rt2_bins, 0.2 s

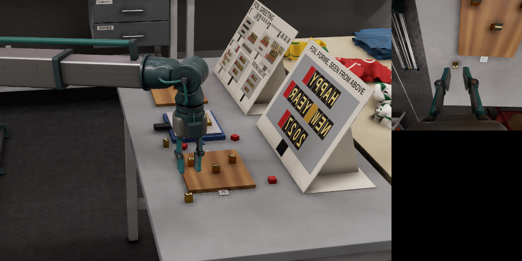R 766 -402 90, 0 1 -100, 100 7 0, 27. Base. Camera 482 -1742 808, 20 89 -42, 98 -21 2

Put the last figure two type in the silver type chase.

0 127 122 111 128 128 128 183 128 128 128
